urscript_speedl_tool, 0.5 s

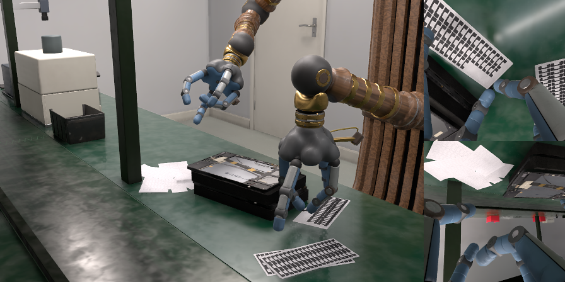R -23 299 1293, -40 56 -73, 39 -62 -68, 89, tips 0 -55 179, -22 0 138, 0 54 179, -54 0 179. L 199 433 949, 0 100 -1, 81 0 -58, 5, tips 0 12 178, 125 0 172, 0 -12 178, -126 0 172. Camera 478, 0 29 96, 100 1 0

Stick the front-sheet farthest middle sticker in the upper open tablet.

speedl(in_tool([0.000, 0.000, 0.000, 0.00, 0.00, 0.00]), a=5) # right
rq_move(138) # right
set_thumb([0.000, 0.000, 0.000]) # right
set_index([0.000, 0.000, 0.000]) # right
set_middle([0.000, 0.000, 0.000]) # right
set_ring([0.000, 0.000, 0.000]) # right
speedl(in_tool([0.000, -0.001, 0.000, 0.00, 0.00, 0.00]), a=5) # left
rq_move(255) # left
set_thumb([0.000, 0.000, 0.000]) # left
set_index([0.000, 0.000, 0.000]) # left
set_middle([0.000, 0.000, 0.000]) # left
set_ring([0.000, 0.000, 0.000]) # left
